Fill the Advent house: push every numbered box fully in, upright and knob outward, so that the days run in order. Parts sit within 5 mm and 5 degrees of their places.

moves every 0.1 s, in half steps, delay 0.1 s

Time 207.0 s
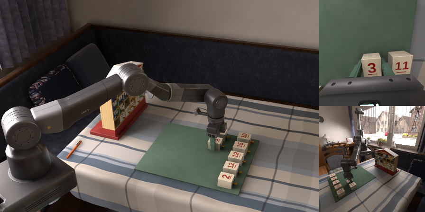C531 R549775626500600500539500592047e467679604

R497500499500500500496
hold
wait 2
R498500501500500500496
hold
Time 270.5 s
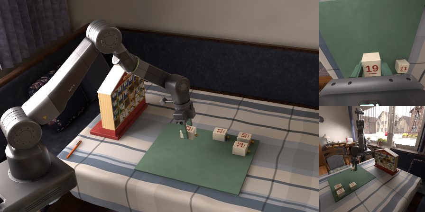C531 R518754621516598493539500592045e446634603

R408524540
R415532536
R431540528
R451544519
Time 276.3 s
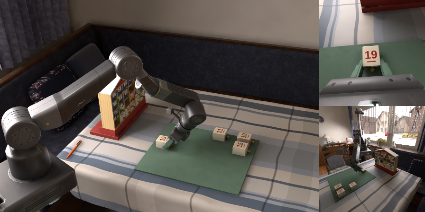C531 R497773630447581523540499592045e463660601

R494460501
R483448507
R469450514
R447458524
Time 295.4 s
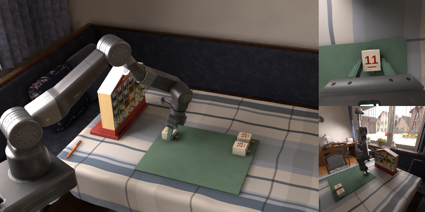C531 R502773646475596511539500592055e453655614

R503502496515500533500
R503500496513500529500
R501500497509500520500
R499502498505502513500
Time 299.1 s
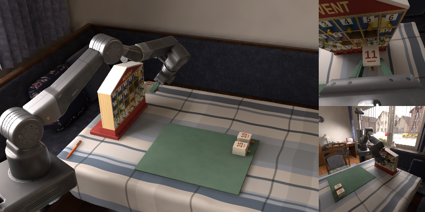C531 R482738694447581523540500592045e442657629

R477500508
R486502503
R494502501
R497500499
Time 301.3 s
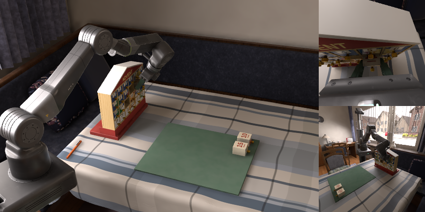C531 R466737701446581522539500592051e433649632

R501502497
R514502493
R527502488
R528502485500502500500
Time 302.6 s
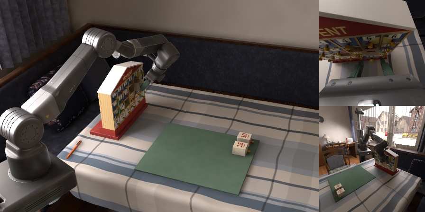C531 R472738698447581523539500592049e437652631

hold
R499500498502500499496
hold
R499500498500500500496
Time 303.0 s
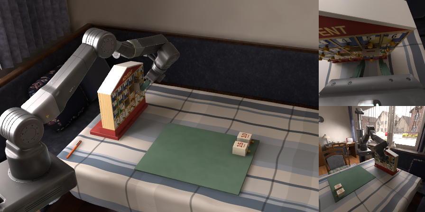C531 R472738698447581523539500592041e437652631

hold
R497502499500500500496
R497500499
R499500498500500500496
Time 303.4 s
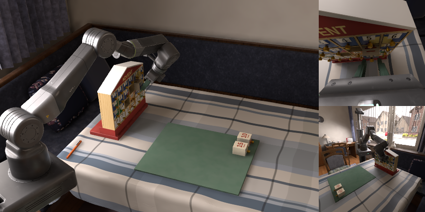C531 R472738698447581523539500592033e437652631

R499500498
R499500498500500500496
hold
R499500498500500500496
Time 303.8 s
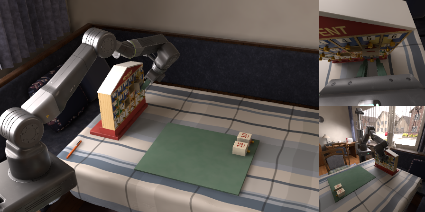C531 R472738698446581523539500592025e437652631

hold
R496502500
R487502505
R475500509
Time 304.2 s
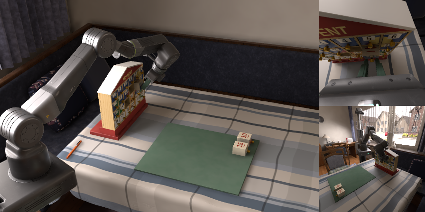C531 R472738698446581523539500592021e437652631

R469500510
R469500510
R473500510
R480502509
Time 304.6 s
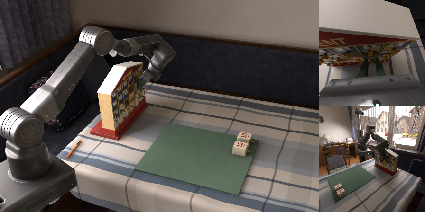C531 R466738700447581523539500592021e434650632

R487502505
hold
hold
hold
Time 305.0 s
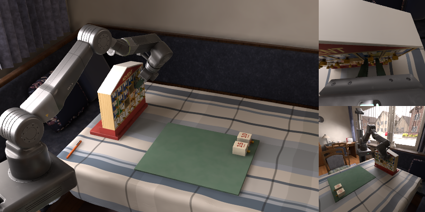C531 R464738702447581523539500592021e432649632

R519500490499500498534
R542502478498500496500
R571508458495500487500
R585514443492500477500
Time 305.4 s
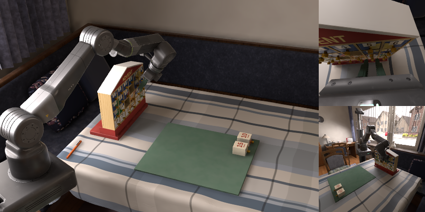C531 R468738700448582522539500592021e434650632

R591518432489500472500
R589524425486500469500
R587526420485500467500
R583526418487500466500
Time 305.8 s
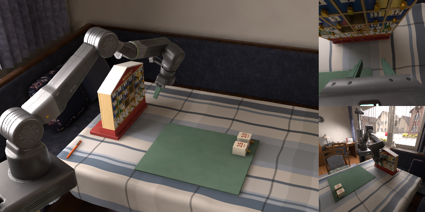C531 R488742686465592515539500592055e439650627

R584520415487500466500
R584516415485500467500
R588510419485500467500
R590506423488500468500
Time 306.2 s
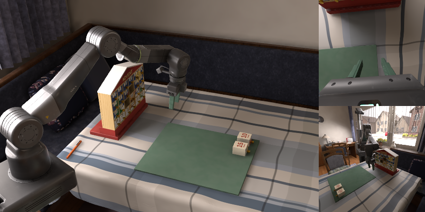C531 R509747666491599504539500592055e442647622

R591504424489500472500
R592504426489500474500
R593506428490500476500
R593506428491498478500
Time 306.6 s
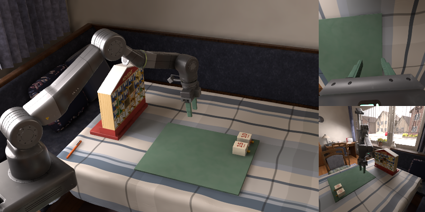C531 R529747650511599496539500592055e447648617

R591508429492498481500
R590508430494500485500
R588512431495500487500
R588514431495500487500
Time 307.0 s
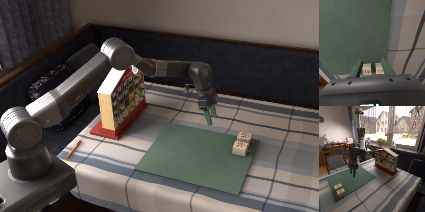C531 R550749634523597491538500592055e456655611

R585518434496500488500
R580522437498500492500
R567528447497500495500
R553532458497500495500
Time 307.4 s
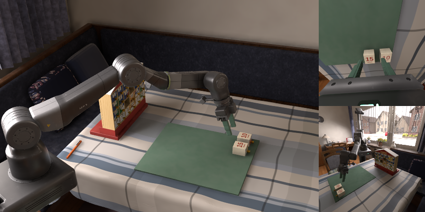C531 R566753622529595489538500592055e465669604

R533532473497500495500
R518530486
R506522494
R499514498
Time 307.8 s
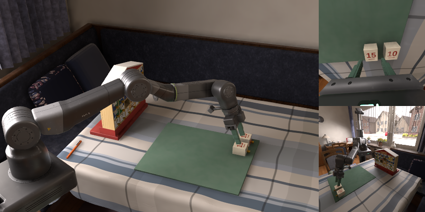C531 R575760615531594487538500592055e469684601

hold
hold
R497500499
hold
hold
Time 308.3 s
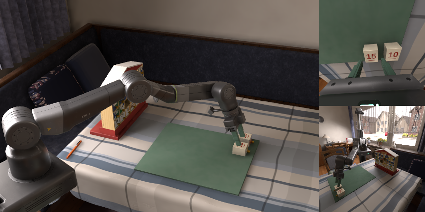C531 R575761615531594487538500592055e470685601

hold
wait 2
R494498501
hold
hold
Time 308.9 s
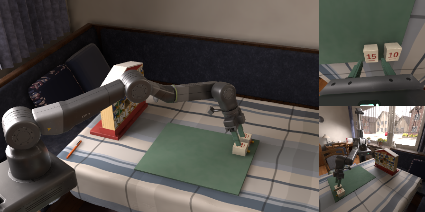C531 R575761615531594487538500592055e470685601

hold
R499516498
R503534496501502497500
R501548497
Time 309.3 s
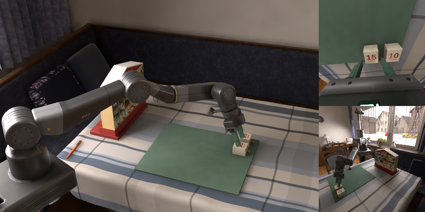C531 R575764615531594487539500592055e470685601

R499548498500500500500
R497540499
R497528499
R497512499
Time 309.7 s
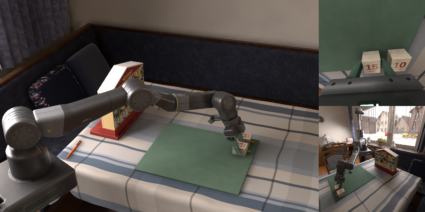C531 R576773615531594487539500592055e470694601

R496504500
hold
R497498499500500500496
R497500499
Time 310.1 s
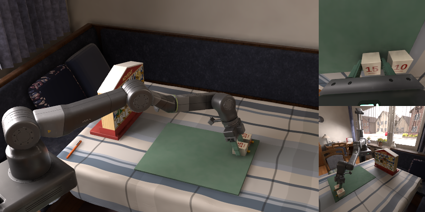C531 R576774615531594487539500592055e470695601

hold
hold
R497498499500500500496
hold
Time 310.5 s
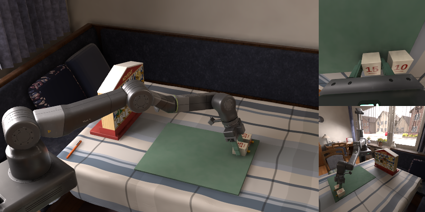C531 R576774615531594487539500592047e471695601

R497500499499500498496
hold
hold
hold
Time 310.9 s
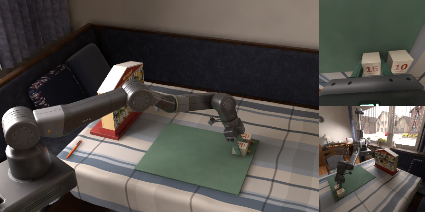C531 R576774615532594486539500592045e470695602

R496478500500500500496
R496454500
R492436502
R481434503
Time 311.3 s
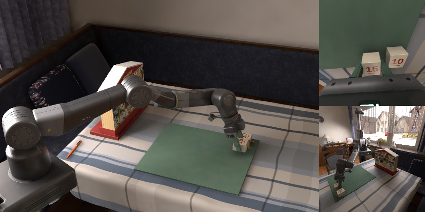C531 R575768615532594486539500592045e470690602

R457438509
R433448515
R411458520499500498500
R397470523
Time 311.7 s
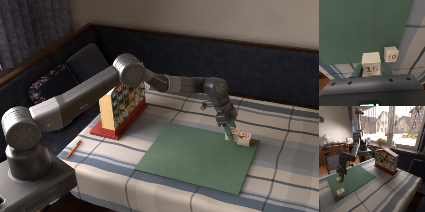C531 R565755617532594486539500592045e465668602

R391484524
R389496525500502500500
R389508525
R391518524
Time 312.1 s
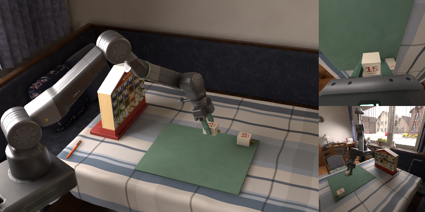C531 R542752623534593486540499592045e453646606

R395528524
R402536525501500502500
R420544520
R441550513502500504500
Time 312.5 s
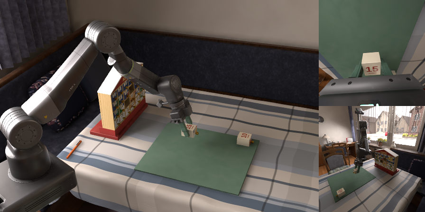C531 R520758628533593486540499592045e444638611

R463548506
R481538503
R491528500
R496518500
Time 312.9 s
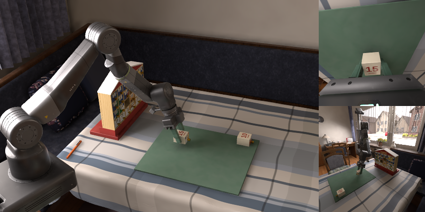C531 R513768630532594487540500592045e443641614

hold
R499502498
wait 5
R500502500
hold
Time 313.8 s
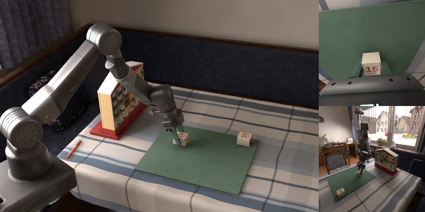C531 R513769630532594487540499592045e444642615

hold
hold
R499510498
R498520496498500501500
R498522496
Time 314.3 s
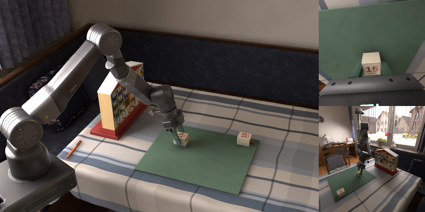C531 R513770630532594487540499592045e445643615

R497518499500500500510
hold
R497504499
hold
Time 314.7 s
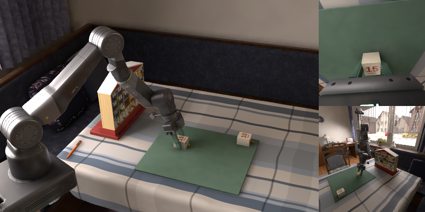C531 R513774629531594486540500592046e446645616

hold
hold
R499500498504500507500
R501500497506500515500
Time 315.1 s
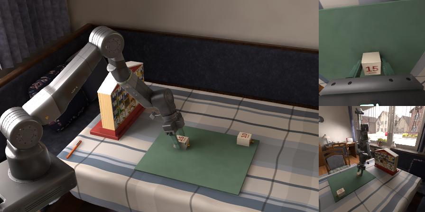C531 R513774629530594487539500592055e446645616

R504498498510500524500
R502500499514500531500
R502500499516500535500
R500498500515500537500
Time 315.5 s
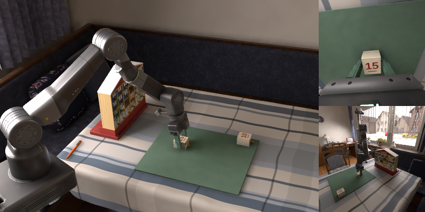C531 R514774629512599495540500592055e449646613

R500498500515500537500
R501500497516500535500
R501500497516500535500
R501500497515500537500
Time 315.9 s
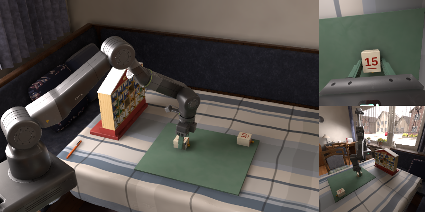C531 R515773629485599507540500592055e456652607

R502500499515500537500
R501500497516500535500
R501500497514500531500
R501502497512500527500
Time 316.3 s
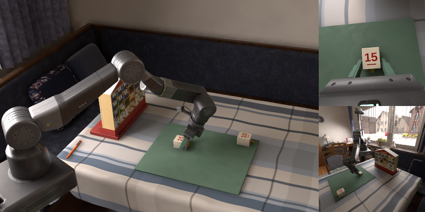C531 R515773628459590518539500592055e465665602

R500502500509500522500
R499500498506500515500
R497500499
hold
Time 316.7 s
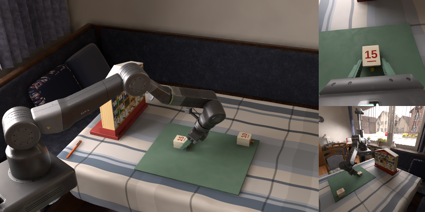C531 R516773628447582523539500592055e469676599

hold
R497500499500500500496
hold
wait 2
R498502501500500500496
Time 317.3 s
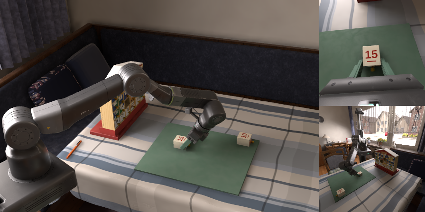C531 R516773628447581523539500592051e469676599

hold
R498500501500500500496
hold
R497500499
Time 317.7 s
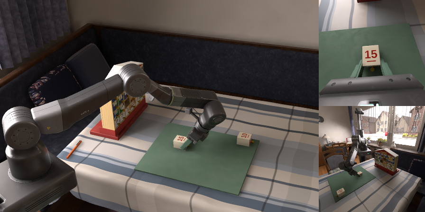C531 R516773628446581523539500592045e469677599

hold
R497500499500500500496
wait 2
R496478502
R492456506
R481440519
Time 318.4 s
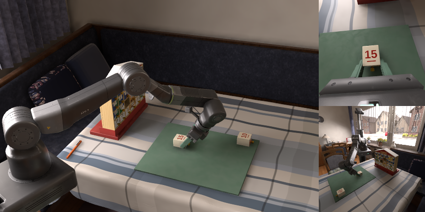C531 R516772628446581523539500592045e469676599

R464440535
R446446556
R430458569
R423466577
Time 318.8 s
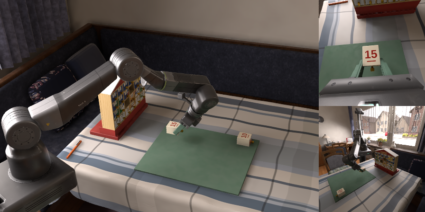C531 R507758638446581523539500592045e463662602

R421472578
R420476576
R420480576
R419482574
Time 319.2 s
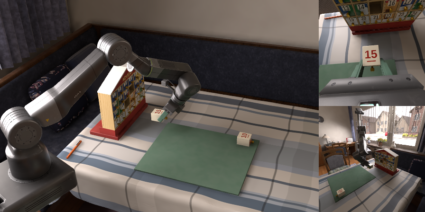C531 R490752655446581522539500592045e453651611

R418484568
R424488554
R434494542
R449498527
